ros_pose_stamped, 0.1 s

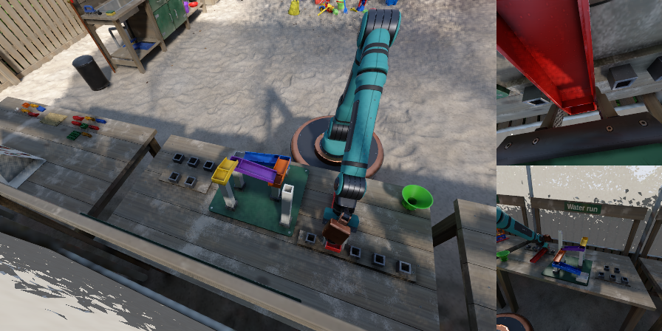R 784 76 41, 65 4 -76, -5 100 0, 50. Camera 1101 -25 893, -50 -31 -81, -40 91 -11
pose: {position: {x: 0.7840, y: 0.0759, z: 0.0406}, orientation: {x: -0.025, y: 0.937, z: 0.011, w: 0.347}}
gripper: {position: 0.0497}

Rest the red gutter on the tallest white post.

pose: {position: {x: 0.7835, y: 0.0763, z: 0.0532}, orientation: {x: -0.025, y: 0.937, z: 0.011, w: 0.347}}
gripper: {position: 0.0378}
